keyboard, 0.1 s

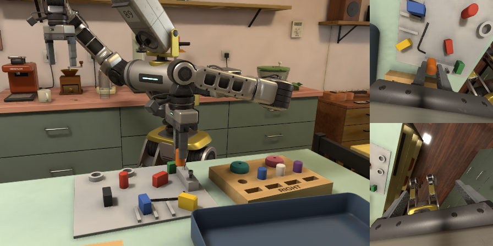R -422 85 1068, 0 100 0, -83 0 56, 110. L -9 290 750, -1 100 0, -37 0 93, 23. Base. Camera 408, 0 27 96, 100 -1 0

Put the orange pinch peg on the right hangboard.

L> d23 s1 x23
